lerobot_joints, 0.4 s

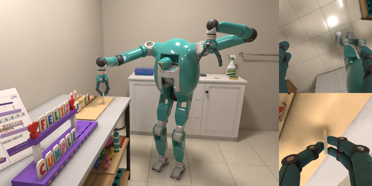R joints 67 45 -40 61 65 -97 -128, 580 -306 83, -1 0 -100, -87 49 1, 3, tips 0 -10 145, 12 10 146, -12 9 147. L joints 112 111 -78 131 -61 98 -45, 272 354 325, 0 0 -100, 0 -100 0, 126, tips 0 75 145, 12 -74 147, -12 -74 147. Torso joints 482. Base. Camera 1597 694 488, -80 -53 -27, -55 83 0
{"right_j1.pos": 66.9, "right_j2.pos": 44.6, "right_j3.pos": -40.0, "right_j4.pos": 61.5, "right_j5.pos": 65.3, "right_j6.pos": -97.3, "right_j7.pos": -128.3, "right_grip.pos": 2, "right_thumb_x.pos": 0.0, "right_thumb_y.pos": -10.0, "right_thumb_z.pos": 145.3, "right_index_x.pos": 11.5, "right_index_y.pos": 10.0, "right_index_z.pos": 146.2, "right_middle_x.pos": -11.5, "right_middle_y.pos": 9.3, "right_middle_z.pos": 146.5, "left_j1.pos": 112.3, "left_j2.pos": 111.4, "left_j3.pos": -78.5, "left_j4.pos": 130.5, "left_j5.pos": -60.6, "left_j6.pos": 98.3, "left_j7.pos": -45.2, "left_grip.pos": 100, "left_thumb_x.pos": 0.0, "left_thumb_y.pos": 75.1, "left_thumb_z.pos": 145.4, "left_index_x.pos": 11.5, "left_index_y.pos": -74.0, "left_index_z.pos": 146.5, "left_middle_x.pos": -11.5, "left_middle_y.pos": -74.0, "left_middle_z.pos": 146.5, "t1.pos": 481.7, "forward.pos": 0.0, "left.pos": 0.0, "turn_left.pos": 0.0}

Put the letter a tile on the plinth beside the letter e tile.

{"right_j1.pos": 68.3, "right_j2.pos": 45.4, "right_j3.pos": -39.5, "right_j4.pos": 62.9, "right_j5.pos": 65.9, "right_j6.pos": -99.4, "right_j7.pos": -127.3, "right_grip.pos": 0, "right_thumb_x.pos": 0.0, "right_thumb_y.pos": -1.9, "right_thumb_z.pos": 141.8, "right_index_x.pos": 11.5, "right_index_y.pos": 4.1, "right_index_z.pos": 144.1, "right_middle_x.pos": -11.5, "right_middle_y.pos": 4.1, "right_middle_z.pos": 144.3, "left_j1.pos": 112.3, "left_j2.pos": 111.4, "left_j3.pos": -78.5, "left_j4.pos": 130.6, "left_j5.pos": -60.6, "left_j6.pos": 98.3, "left_j7.pos": -45.2, "left_grip.pos": 100, "left_thumb_x.pos": 0.0, "left_thumb_y.pos": 75.1, "left_thumb_z.pos": 145.4, "left_index_x.pos": 11.5, "left_index_y.pos": -74.0, "left_index_z.pos": 146.5, "left_middle_x.pos": -11.5, "left_middle_y.pos": -74.1, "left_middle_z.pos": 146.5, "t1.pos": 481.8, "forward.pos": 0.2, "left.pos": 0.1, "turn_left.pos": 0.0}
